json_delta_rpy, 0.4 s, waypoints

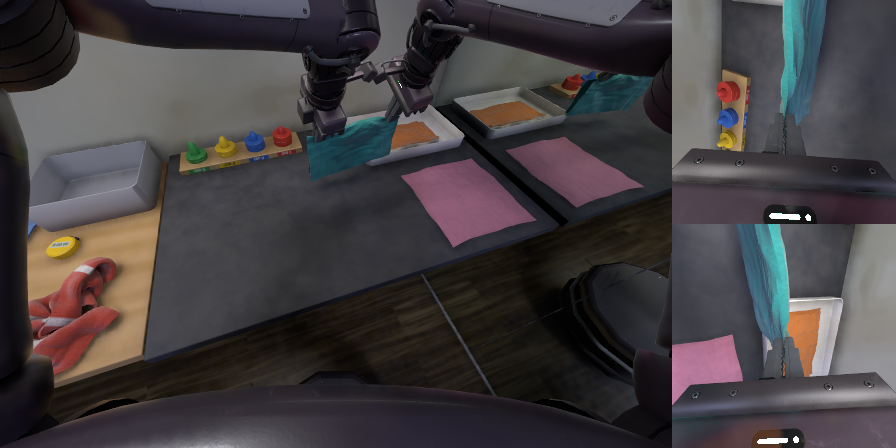R 714 -137 177, 42 15 -90, 81 39 44, 2. L 627 39 178, 42 15 -90, -81 -40 -44, 2. Base. Head 0 52. Camera 132 -1 493, 61 0 -79, 0 -100 0

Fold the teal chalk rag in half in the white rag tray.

{"right": {"position": {"x": 28.4, "y": 3.1, "z": 2.2}, "rotation": {"roll": 1.4, "pitch": -4.8, "yaw": 1.3}, "grip": 0.00}, "left": {"position": {"x": 22.9, "y": 1.8, "z": 1.8}, "rotation": {"roll": 1.4, "pitch": -4.3, "yaw": 1.2}, "grip": 0.00}, "base": {"forward": -0.4, "left": 0.0, "turn_left": 0.0}, "head": {"pan": -0.1, "tilt": 0.0}}
